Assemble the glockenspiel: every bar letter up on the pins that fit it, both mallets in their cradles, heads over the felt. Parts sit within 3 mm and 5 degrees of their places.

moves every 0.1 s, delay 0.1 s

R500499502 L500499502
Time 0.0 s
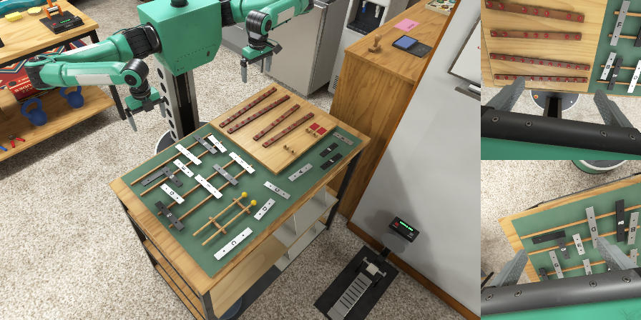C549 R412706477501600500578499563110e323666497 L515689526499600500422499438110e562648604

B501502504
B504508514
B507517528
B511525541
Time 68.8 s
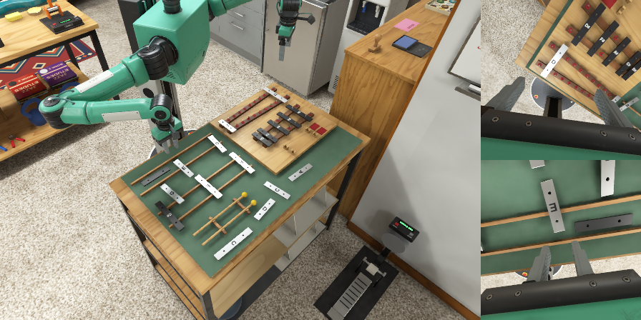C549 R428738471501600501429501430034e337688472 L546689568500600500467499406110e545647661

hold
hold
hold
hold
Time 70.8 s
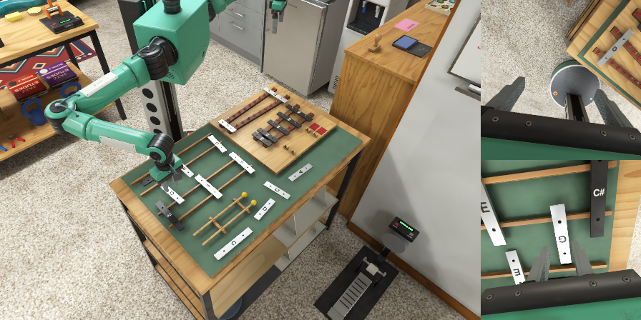C549 R432747432500600500433500426034e345687462 L542689629500600499467499405110e528657715

L497499563
L497499560
L497500556
L497500545
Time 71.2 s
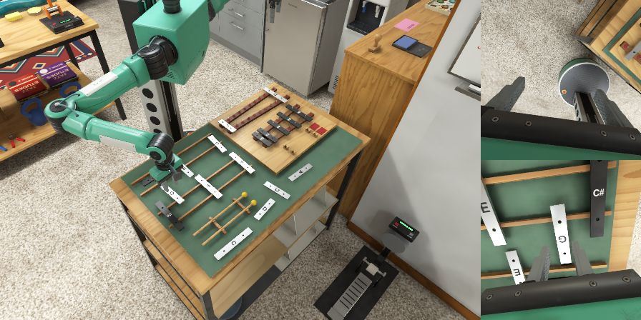C549 R432747432500600500433500426034e345686462 L541689655500600499467499405110e512665734

L498499532
L499499517
hold
R499500500
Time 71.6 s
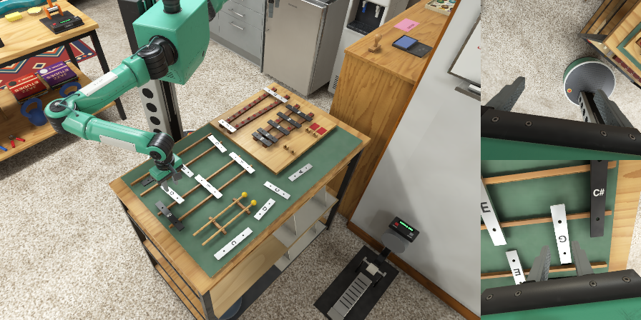C549 R433747432500600500433500426034e346686462 L540689666500600499467499405110e503671742

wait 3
L499499501
hold
L499499501
hold
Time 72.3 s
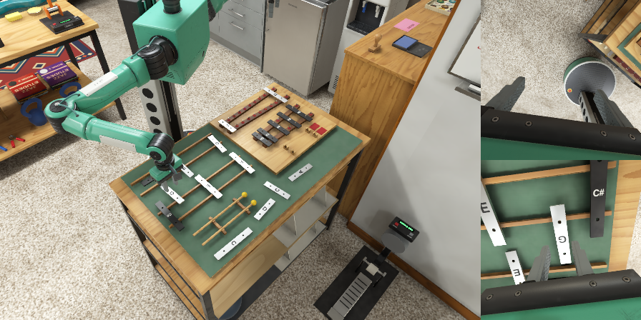C549 R432747432500600500433500426034e345686462 L540689666500600500467500405110e503671742

hold
R498505500497501497500 L499499501
R497511500495502494500
R497516501495502494500
R497518501495502495500e492505508
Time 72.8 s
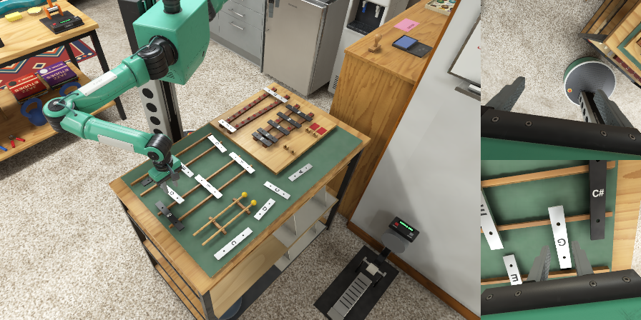C549 R432749432504600496432500427034e343687464 L540689666500600500467500405110e503671742

R498518500
R499515500498501498500
R499509500
R499505500
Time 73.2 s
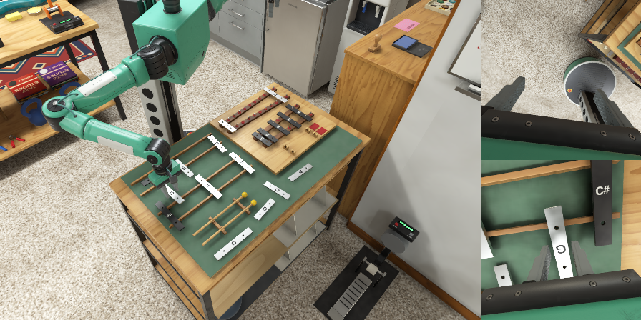C549 R432758432509599491430500428034e341688466 L540689666500600500468500405110e503671742

hold
R499500501
hold
hold
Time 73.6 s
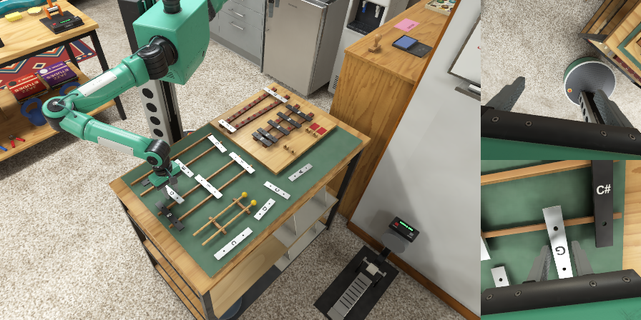C549 R432758432509599491430500428034e341687466 L540689666500600500467500405110e503671742

R500499501500500500481
hold
hold
R499499500
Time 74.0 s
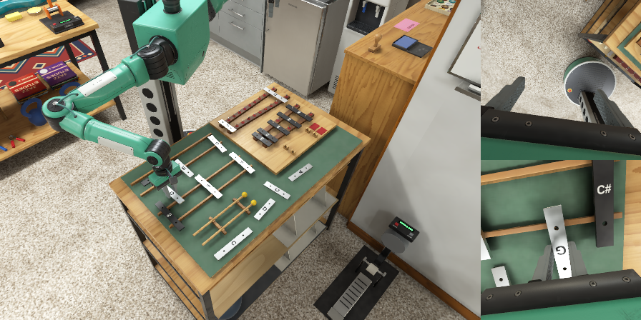C549 R432758432509599491430500428023e341687466 L540689666500600500467500405110e503671742

R499497500
R499489500
R501478503500499499500
R507467511500494500500e500502500
R515462522500489500500e505503496
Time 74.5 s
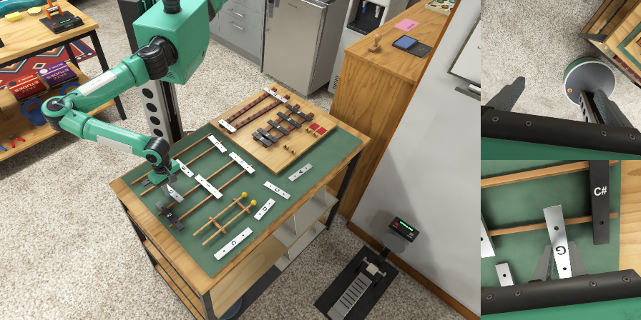C549 R432756432509599491430500428023e340687467 L540689666500600500467500405110e503671742

R524471533501483501500e512501489
R530486542501478501500e518498484
R533496546501475501500e524495480
R533499547501473501500e528495478
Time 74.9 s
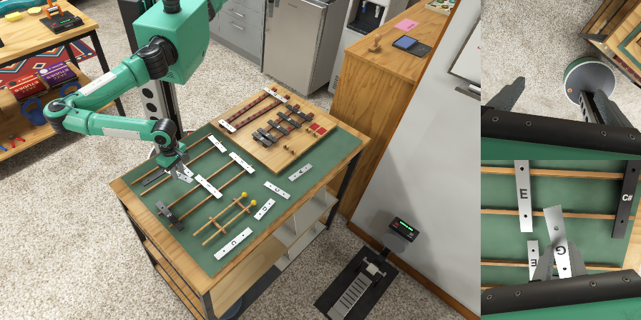C549 R441743445510599493449500414023e344688463 L540689666500600500468500405110e503671742

R532499547501471501500e532496477
R532499547501469501500
R533499547501467501500
R532500547501465501500
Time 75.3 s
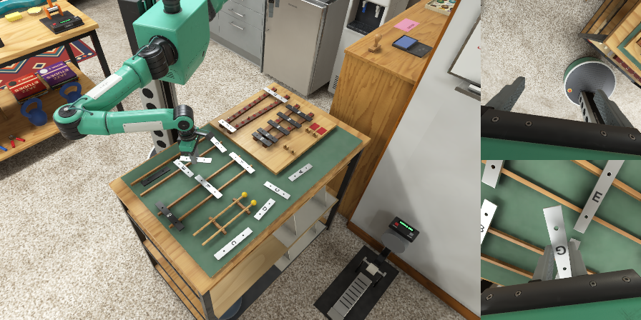C549 R455742464510599498489499401023e358685453 L540689666500600500467500405110e503671742

R532500546501463501500
R532499547500462501500
R532499547500460501500
R532499547500459501500
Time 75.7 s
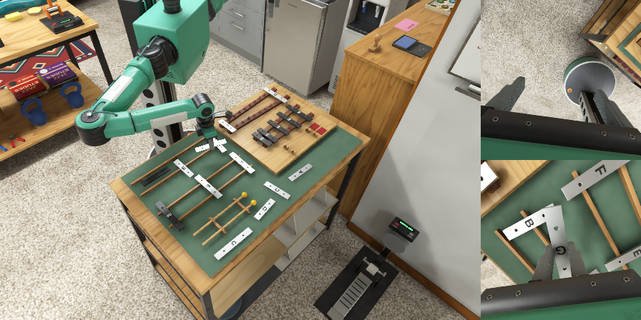C549 R469743484507600503542499409023e381682443 L540689666500600500467500405110e503671742

R531499546500459501500e573492492 Le500500500
R531499546499460501500e575490497
R531499546499460500500e577491505
R531500546499461500500
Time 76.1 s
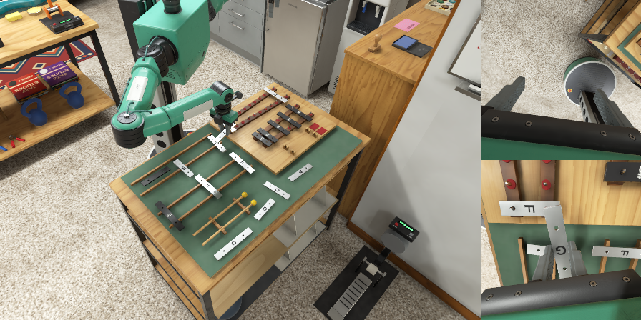C549 R481743500503600504582500443023e412679440 L540689666500600500467500405110e503671742

R531499546499463500500
R531499545499465500500
R531499545499467499500e565496525
R532499545499468499500e562495529
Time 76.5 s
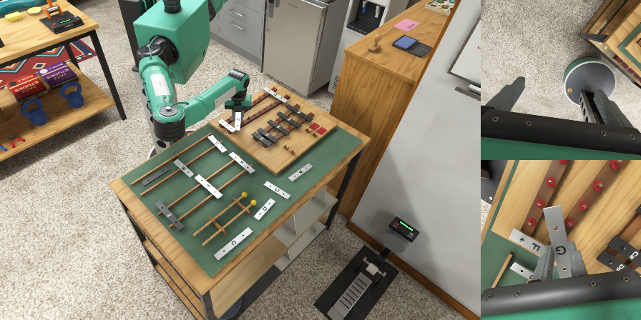C549 R496743522500600502600500502023e443677446 L540689666500600500467500405110e503670742

R532499545500471499500e557497532
R532500546500473499500e553500534
R531502545500475499500e549501537 L498499500
R530503543499477499500
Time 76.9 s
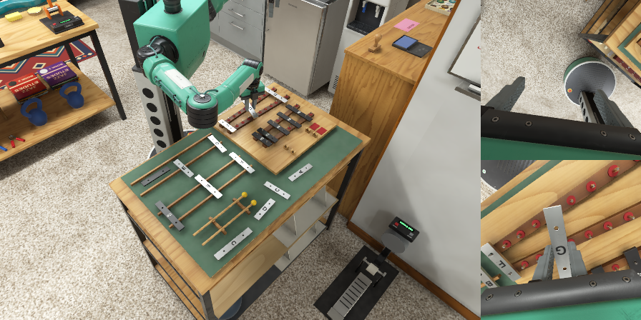C549 R510743541499600501589500545023e468676460 L540689666500600500467500405110e503671742

R524504535500482499500
R518503527500487499500
R509502514500493499500
hold
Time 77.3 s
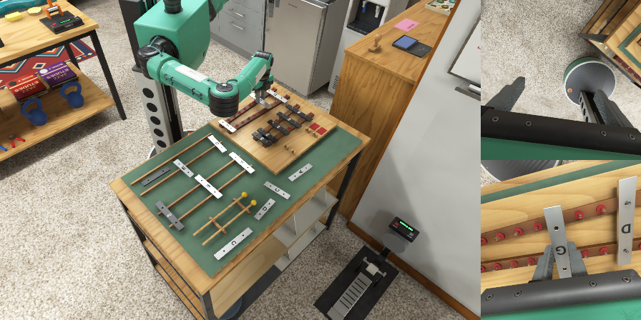C549 R521744557500600499574501568023e484677474 L540689667500600499468499405110e502671742

hold
hold
hold
hold
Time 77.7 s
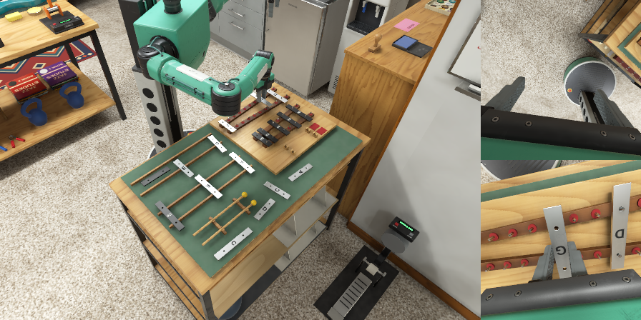C549 R522745558500600499572500569023e485677475 L540689666500600500467499405110e502671742

R499500498
hold
hold
R499499499
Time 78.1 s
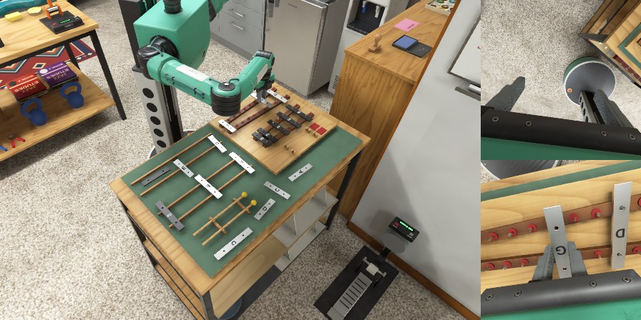C549 R522745557500600499572500569023e485677475 L540689667500600499467499405110e502671742

hold
hold
R497501498
R495503496
R495505496
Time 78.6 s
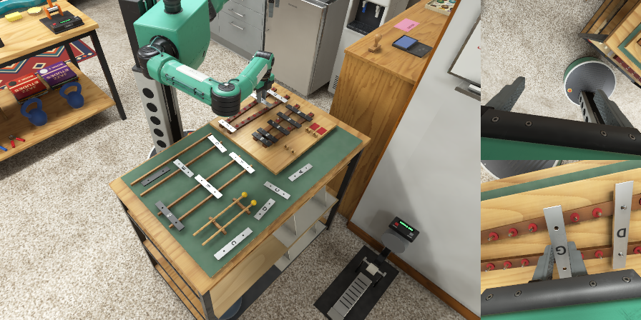C549 R522745557500600499572500569023e484678474 L540689667500600499467499405110e502671742

R496507497
R498509499
R499510500
R499508499
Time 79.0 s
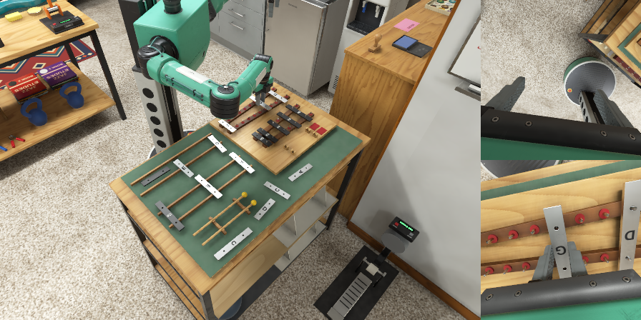C549 R521749556500600500572500569023e484679473 L540689666500600499467499405110e502671742

R499505499
R499502499501499499500
hold
R499500499500500500500
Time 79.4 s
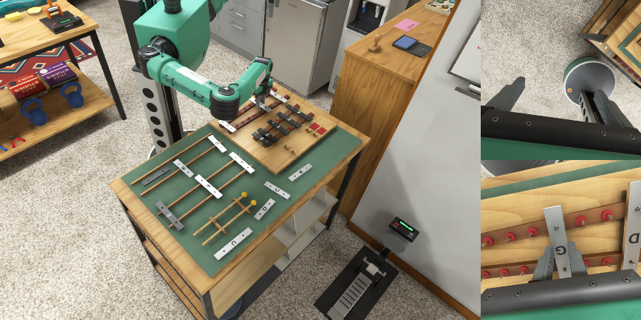C549 R521751556501600500572499570023e484681473 L540689667500600499467499405110e502671742

hold
R499500499500500500511
hold
hold
